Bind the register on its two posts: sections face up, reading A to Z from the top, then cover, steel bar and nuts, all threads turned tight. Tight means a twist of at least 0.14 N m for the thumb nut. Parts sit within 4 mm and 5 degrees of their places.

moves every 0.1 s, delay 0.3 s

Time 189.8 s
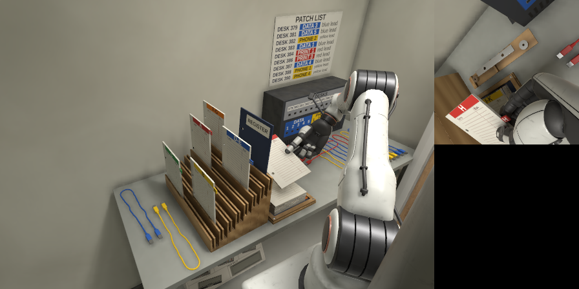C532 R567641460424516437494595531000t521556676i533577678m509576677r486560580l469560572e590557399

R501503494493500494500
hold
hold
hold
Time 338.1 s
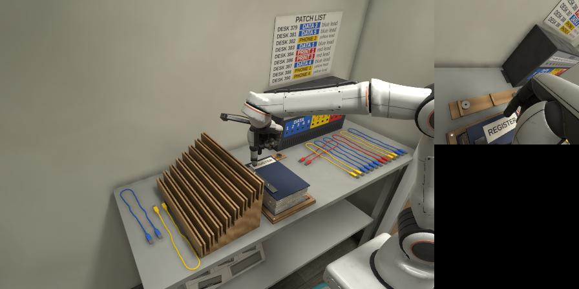C532 R535640456501600499533501594034t521526677i521600678m509562605r486557594l470555585e618558375

R494499515501482501500t500501500i500498500m500500501l500501500
R494499515501482502500t500501500i500499500m500500501
R494499516500483502500t501510498i501493498m500500498r500500498l500500498
R493500516500482501500t500503500i500501500m500500499r500500501l500499500
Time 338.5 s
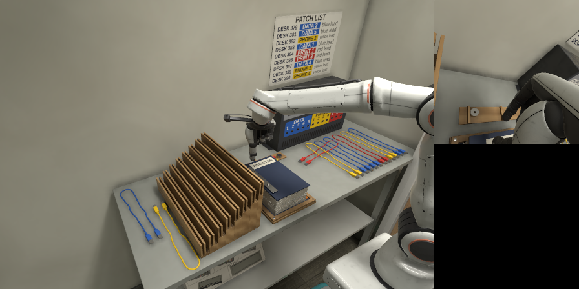C532 R531641463501600500507500600018t522537676i522591678m509562605r486557594l470555584e619557375

R493501515500482501500m500500501r500500501
R494502515501482501500i499505501
R494504516501483502500i499502500
R495510514500486502500
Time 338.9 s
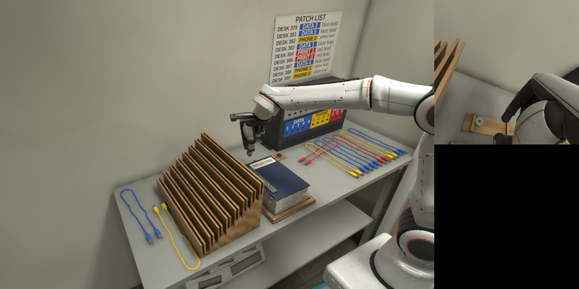C532 R527641470501600499476501597015t522541676i522592678m509562605r486557594l469555584e620558378

R496516511500489501500
R498521507501492501500
R500524503501495501500
R501525501
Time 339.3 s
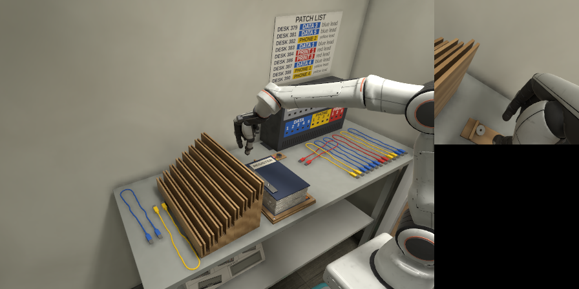C532 R524645476501600499457501590017t522540677i522593678m509562606r486557594l469555585e618558381

R501525500500500501500
R501523500
R502519499
R502510499
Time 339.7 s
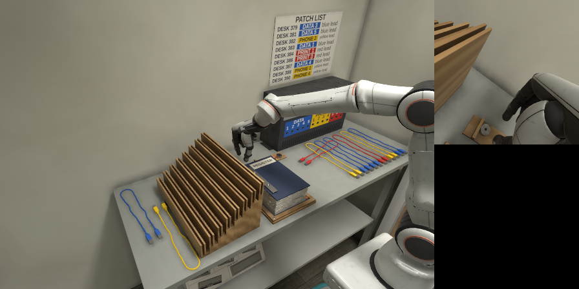C532 R523655477501600500451501587017t522540677i522593678m509562606r486557594l469555585e616560384

hold
R501499500
hold
hold
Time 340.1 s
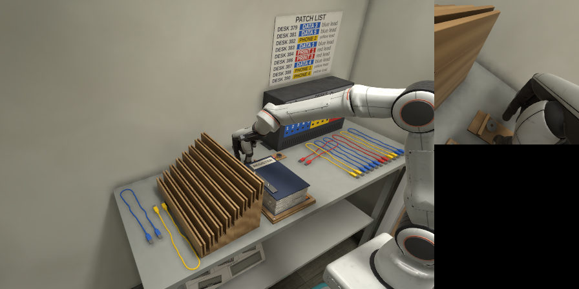C532 R524662477500600500451500587017t522540677i522593678m509562606r486557594l469555585e614560385

hold
R495505499501500501500
R490510498502500502500
R491513498502500501500
R495511499m499500500
R498510499
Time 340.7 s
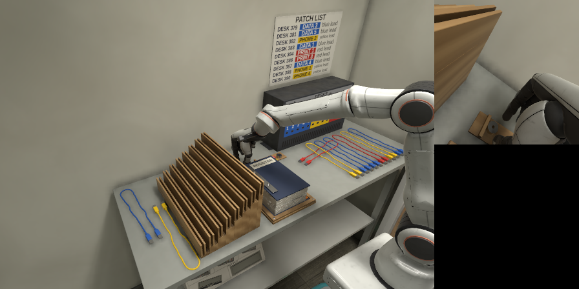C532 R522664477499600500451499587017t522540677i522593678m509562606r486557594l469555585e614561386

R501508499
R502504500i501501500
hold
Rm499500499
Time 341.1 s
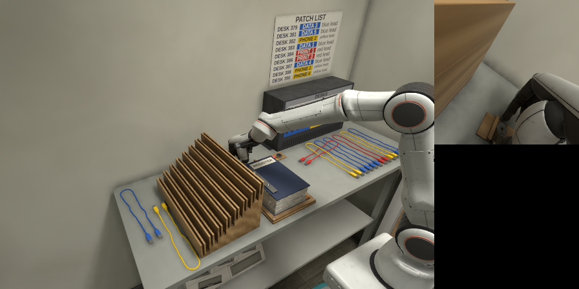C532 R519669477499600502451498587017t522540677i522593678m508562606r486557594l469555585e611562387

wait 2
R501501500
R501499500t500503500i500499500
Rt500505500i500497500
Rt500505500
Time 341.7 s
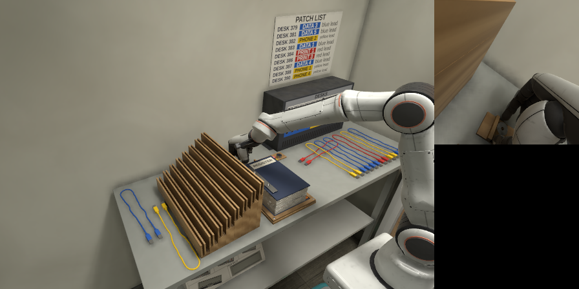C532 R519669477499600502451498587017t521539677i523593678m508562606r486557594l469555585e611562388

Rt500505500i501497500m499500500
Rt500505500i501497500
Rt500506499i501497500
Rt500506499i500497500
Rt500502499i499499499
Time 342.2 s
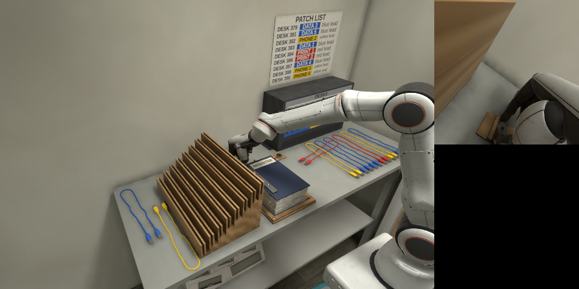C532 R519669477499600502451498587012t522543677i524591678m507562605r486557594l469555585e611562387

Rt500505499i499496499m501500498r500501498l501501498
Rt500506498i499494498m501500495r500500496l501501496
Rr500500496
Rm501500495r500500496l501501496
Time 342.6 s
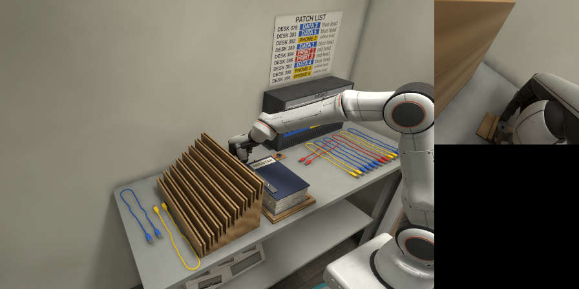C532 R519669477499600502451498587008t521547677i524589678m507562605r486557594l469555585e611562387

Rt501506499m501500496r500500496l501501497
Rm500500496r500500496l500501497
Ri500496499m500500496r499501496l500501497
R502499500m500500496r499501496l500501497
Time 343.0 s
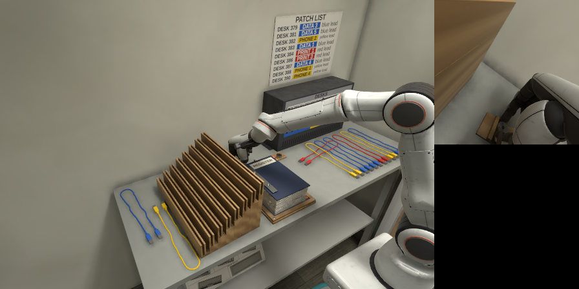C532 R519669477499600502451498587007t521547676i523588678m508562600r486557589l470556580e611562387

R505499502t500506498m501501496l500501497
R509498505i500495499r500502498
R512498507
R513499508
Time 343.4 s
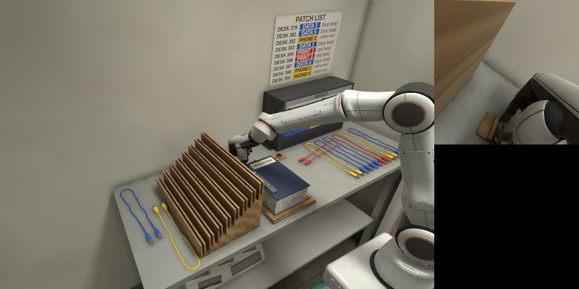C532 R519669477499600502451498587007t521547677i523589678m509562594r486558584l470558576e611562387

R513499508
R511499506
R507499503
hold
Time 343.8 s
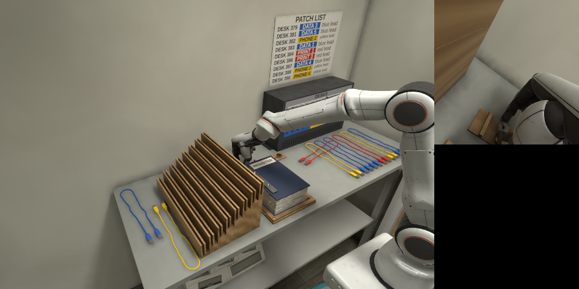C532 R524669480499600502451498587007t521548676i522589678m510563592r486559582l469558574e612562388

hold
Rt500504500i500495499
Rt500501500i500498500
Rt500500499i500501500
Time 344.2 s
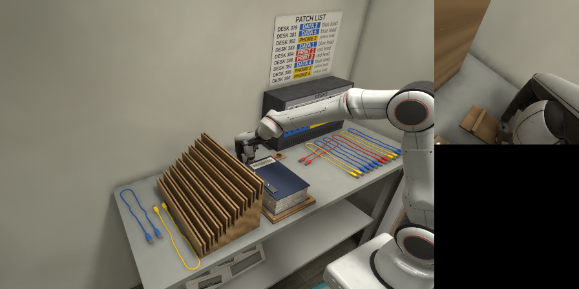C532 R526669482499600502451498587007t521548676i522589678m510563592r486559582l469558574e613561388

Rt500499499i500502500
Rt500498500i500502500
Rt500497500i500503500
R501499500t501495500i500503500m500500502r500499502l500499502
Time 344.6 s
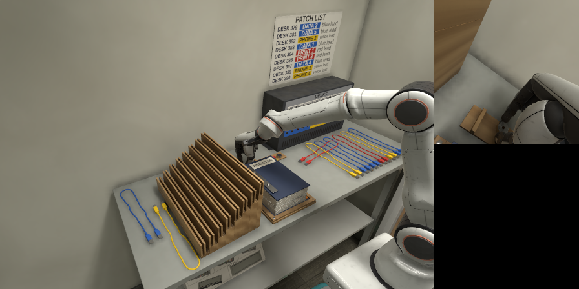C532 R526669482499600502451498587009t520547676i522589678m510563592r486559582l469558574e613561388

Rt501495500m499501505r500498506
Rm499501506r500499506l501496505
Ri499500500m500498509r500500505l502497505
Rm500498506r500501505l501498504
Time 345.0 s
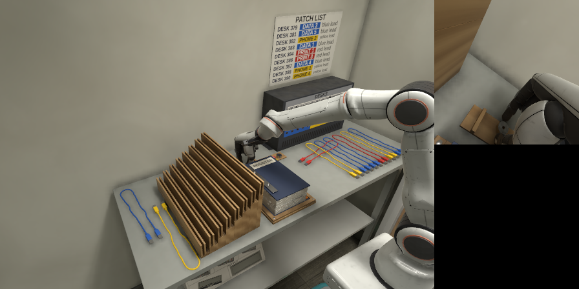C532 R526669482499600502451498587014t520543676i522593678m510563592r486559582l469558575e613561388

Rm500498505r500500503l500500503
Rm500500503r500500503l500500502
Rm500501503r500499502l500500502
Rl500501502
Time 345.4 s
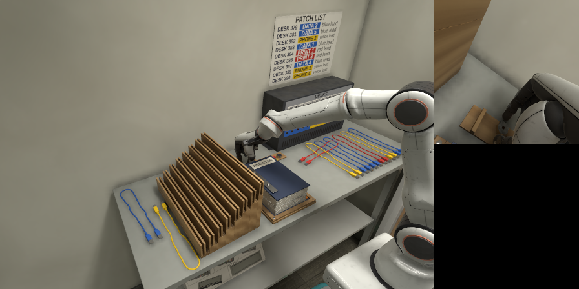C532 R526669482499600502451498587017t521540676i522594678m509562602r486558590l470554580e613561388

R501498500
R501490500
R502483502l501500501
R505483512
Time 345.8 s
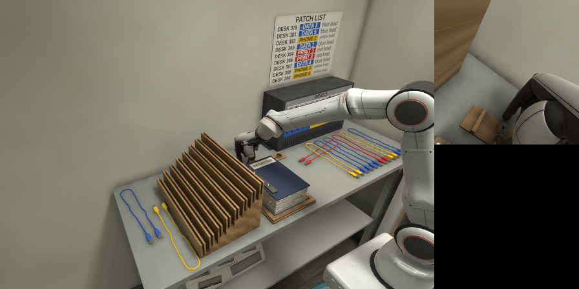C532 R526669482499600502451498587017t521540676i521594678m509562605r486557593l469555584e613561388

R508490522
R510496527
R509499524
R506499514
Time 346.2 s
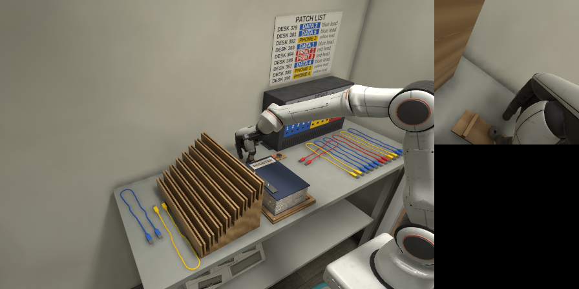C532 R527664486499600502451497587017t521540676i521594678m509562605r486557593l470555585e614561388

hold
hold
R501498500
hold
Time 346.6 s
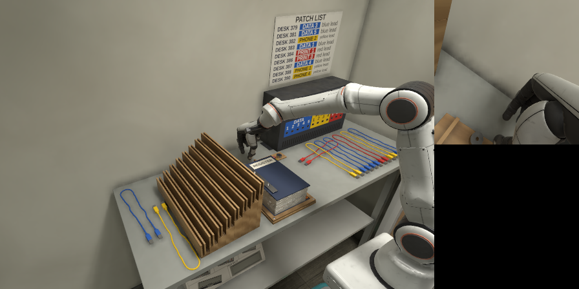C532 R530664494499600501451498587017t521540676i521594678m509562605r486557593l470555585e613563393

Rt500493502i499507502
Rt500477504i499522503
Rt500460502i499542500
R501499499t501457497i500543496
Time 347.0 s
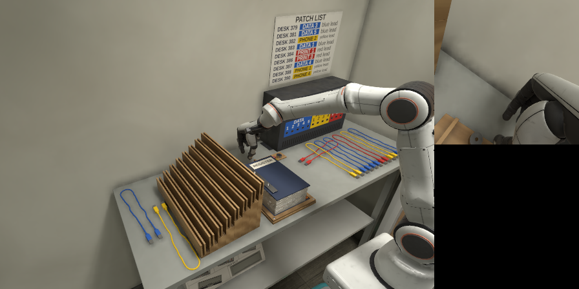C532 R530663494499600502451498587018t521540676i521595678m509562605r486557593l470555585e613563393

Rt500469495i501528495
Rt500484496
hold
hold
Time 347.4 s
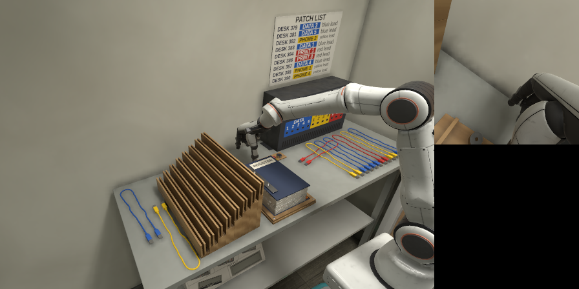C532 R530663494499600502451498587087t521494678i520642678m509562605r486557593l470555585e613563393

hold
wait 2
R502498497500495500500t500512502i500494501
R503497494500490500500t500517502i500488501
R503496492500487500500t500516501i500490500
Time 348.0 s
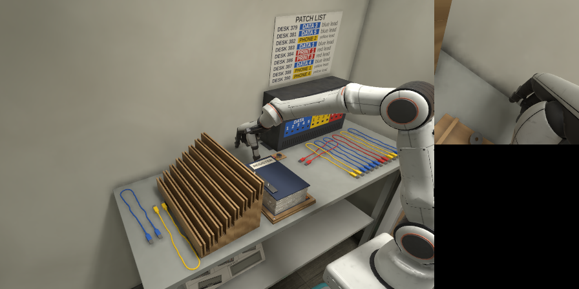C532 R530663494499600502451498587099t521484675i521647677m509562605r486557593l470555585e613563393

R501496491499486500500t500511500i500493499
R500495490499485500500t500511500i500492500
R499493490499484500500t500513500i500488500
R499494490499482501500t500511500i500490500
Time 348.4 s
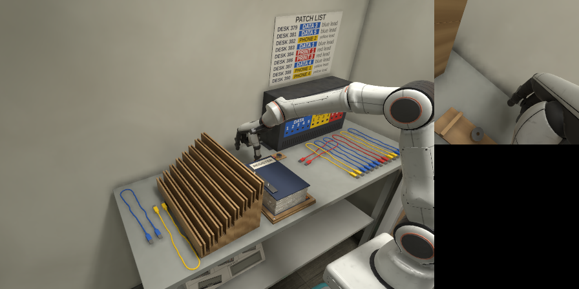C532 R530663492499600502440498580076t521501677i521634679m509562605r486557593l470555585e615562392

R499497490499481501500t500509499i500490500
R500505492499481500500t500508494i500489495
R499513494499482500500t500509487i500489490
R499516496498485500500t501508485i501489482
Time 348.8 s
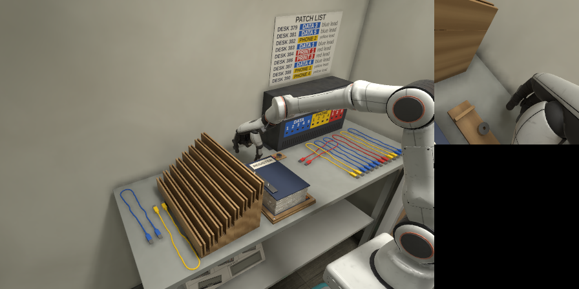C532 R530661488499600501422499563055t521515677i521621678m509562605r486557593l470555585e617562392

R500514498498489500500t500503492i502489484
R501507499499494501500t502506490i502490490
Rt502510493i501492497
Rt501505495i500500499
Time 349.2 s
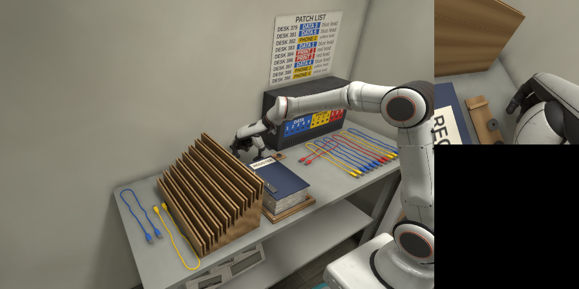C532 R529665485500600501408500540035t522528664i522605666m509562605r486557593l470555585e615564396

Rt501507497i501496498m500500497r500500497l500501497
Rt500498500i500498500m500499500r500500501l500501500
Rt500501501m500500501l500500501
Rt500501500i500499500r500500501
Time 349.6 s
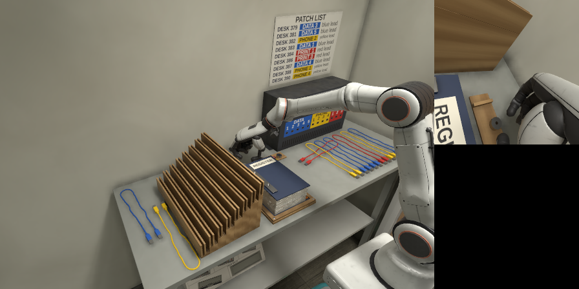C532 R529667485499600500406499535022t524536655i524596656m509562605r486557593l470555585e615565398

Rt501509497i501493497m500500497r499501497l500500497
Rt500503500i500499500m499500500r499500500l501500500
Rt500502500i500498500m500500499r500500499l500500499
Rt500498502i500503502m500500502r500500502l500500502
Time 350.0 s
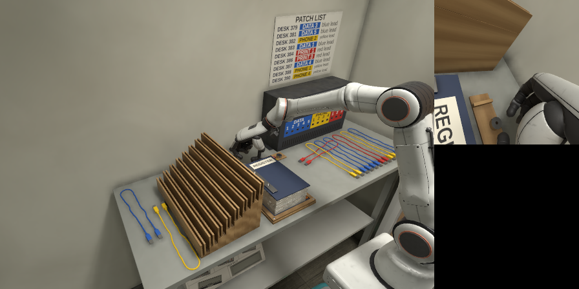C532 R529667485499600500406500535018t524539654i524593656m509562605r486557593l470555585e615565398

Ri500502501l500500501
hold
Rt500499500
R499502498
R495508495500500499500
R493513493
R495513495
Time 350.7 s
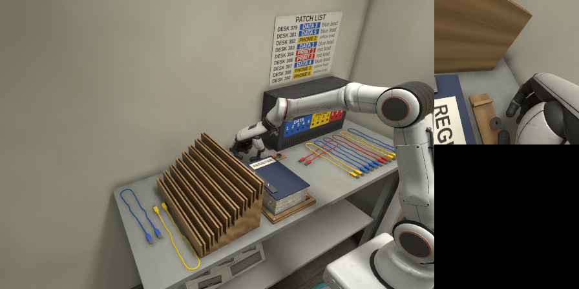C532 R529667485499600500406500535015t524541655i525593657m509562605r486557594l470555585e615565398

R499511497
R501509499
R501507500
R501504500
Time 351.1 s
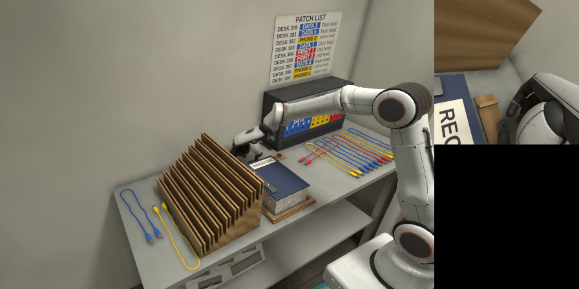C532 R527672483501600499406501535016t524540655i525593657m509562605r486557594l470555585e613566399

hold
Ri499501501
hold
hold
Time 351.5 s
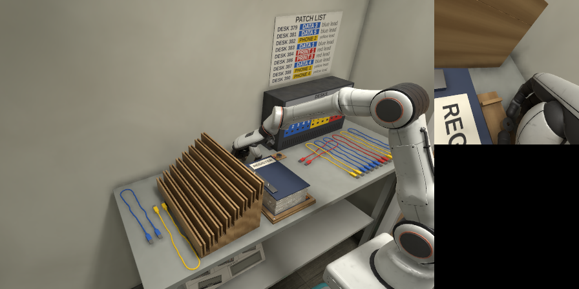C532 R527675483500600500406500535015t524540655i525592656m509562605r486557594l470555585e612566400

R501500499
Rt500505500i500497501
Ri500496501
Rt500504500i500496501
Rt500502500i501495500
Rt500502500i501495500
Rt500499499i500499499
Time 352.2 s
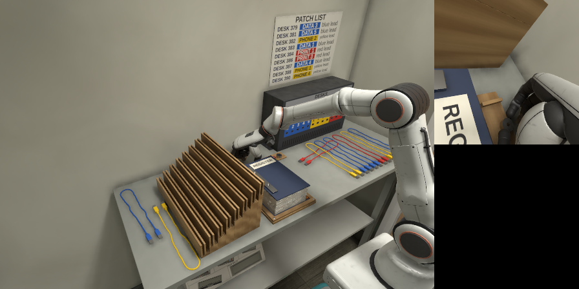C532 R526675483500600500406500535011t524544655i525590656m509562605r486557594l470555585e612566400

Rt500501498i500498499m500500497r500500497l501500498
Rt501502498m500499495r500500496l501501496
Rt500504499i500497499m500500495r500500496
Rm500500495r500500496l501501496
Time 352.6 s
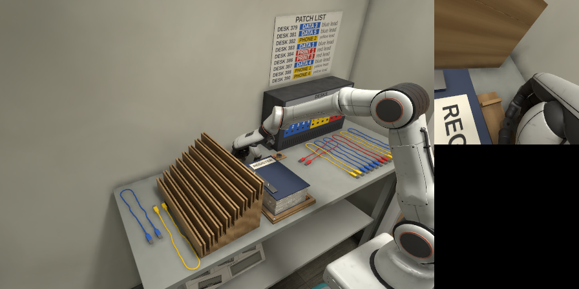C532 R526675483500600500406500535009t524545655i525587657m509562605r486557594l470555585e612566400

Rm500500496r500500496l501501497
Rt501503499m500500496r500501496l500501497
Rm500500496r500501496l500501497
R501498500t501505499i501495499m500501497l500501497
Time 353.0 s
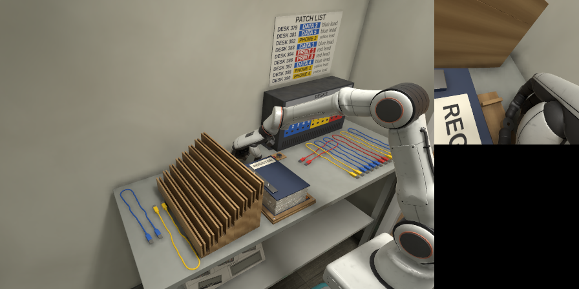C532 R527675483500600500406500535008t524545654i525587656m509561599r486557589l470557580e612566400

R501495500t501508498i501492498m500501497r500501497l500501497
R501489499t501508497i501492497m500501497r500501497l500501497
R501480498501502500500t501509497i502491497m500501497r500501497
R499470496501505500500m500501498r499502498
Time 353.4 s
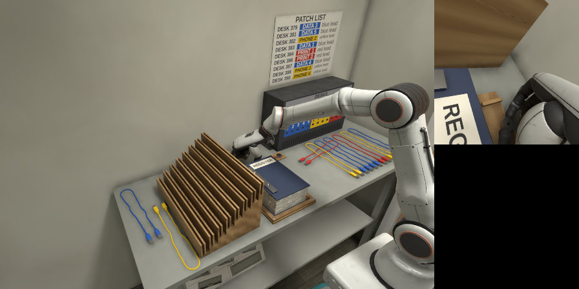C532 R527675483500600500406500535008t525545654i525587656m509562594r486558584l469558576e612566400

R498457492500509500500
R498450487500513500500m500501499r499502499
R499449481500516500500
R503457476500517499500
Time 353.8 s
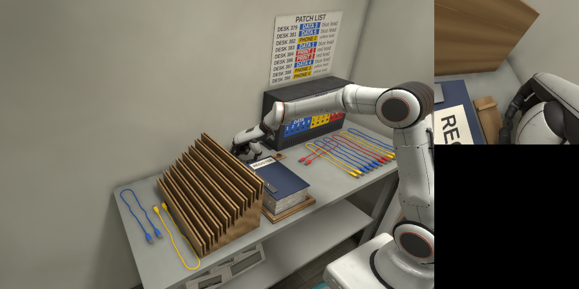C532 R526668482500600500408500539007t525546655i526586657m509563590r486560580l469559573e614564396

R507469471500518499500
R510479467500517499500
R512487465500517499500
R514491463500517499500
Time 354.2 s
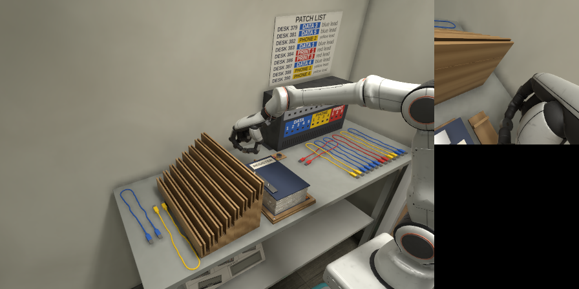C532 R526648475500600500419500559008t525546655i526586657m509564589r485561580l469559573e621558383

R516492460500518499500
R517492458499519499500
R518492452499522499500
R520494449499524498500
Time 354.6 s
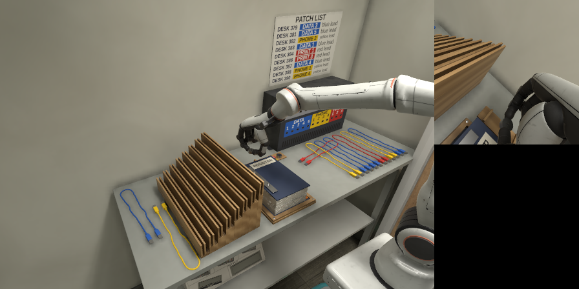C532 R532641460499600500437499578008t525546655i526586657m509564589r485561580l469559573e631555369

R520498449499527498500
R519505456499528498500
R516515466499528498500
R512521476498526498500
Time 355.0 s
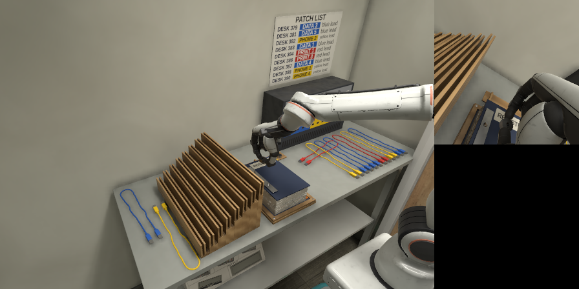C532 R541638438499600501471499596008t525546655i526586657m509564589r485561580l469559573e647556359

R507521485498519498500
R504515492498512498500
R503507497498506498500
hold
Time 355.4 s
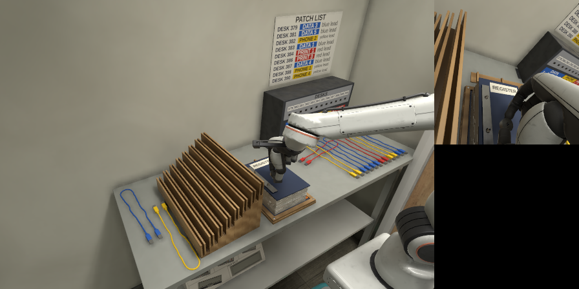C532 R547643425498600501507499600008t525546655i526586657m509564589r485561580l469559573e647556362

R501500500
hold
hold
hold
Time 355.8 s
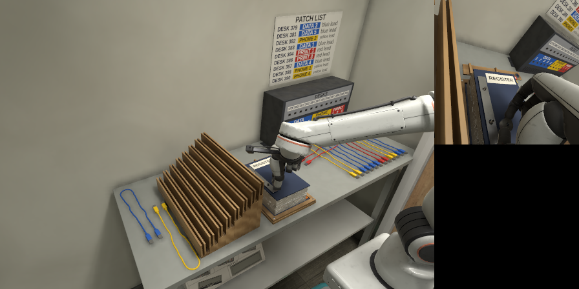C532 R548647423500600500519500598008t525546655i526586657m509564589r485561580l469559573e643555363

R501500501
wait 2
R495500501
R489500503
R487502503
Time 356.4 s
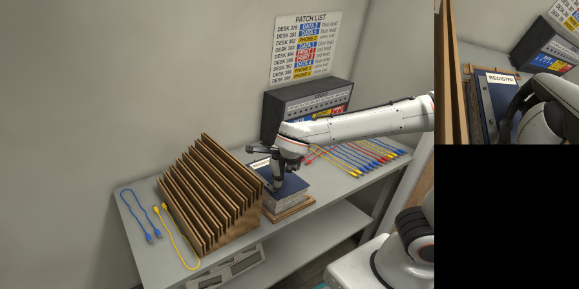C532 R548647423500600500519500598008t525546655i526586657m509564589r485561580l469559573e642555363

R489503503
R494504501
R499504500
R502503500
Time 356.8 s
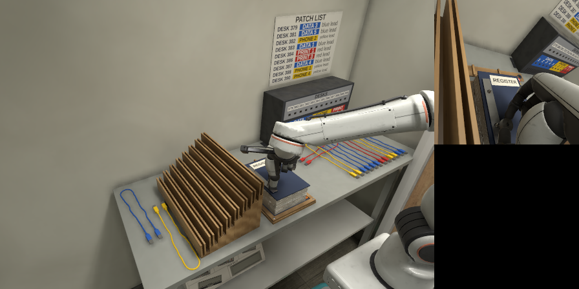C532 R544647424501600500519500598008t525546655i526586657m509564589r485561580l469559573e638555364

hold
hold
R500500499
hold
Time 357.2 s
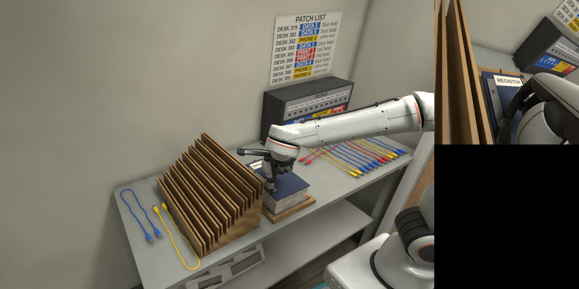C532 R542650424501600500519500598008t525546655i526586657m509564589r485561580l469559573e636555365

R500499500
R500499500
R500500501
hold
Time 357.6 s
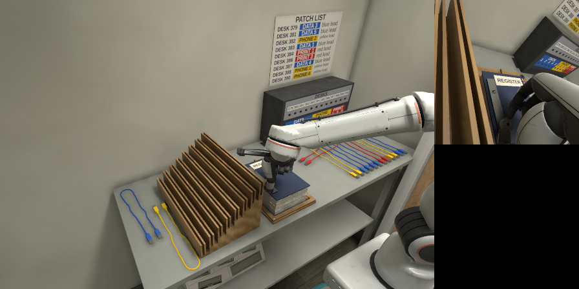C532 R542650424501600500519500598008t525546655i526586657m509564589r485561580l469559573e636555365

R502499502t503509497i501491496l500500499
hold
R502499500
R502500499
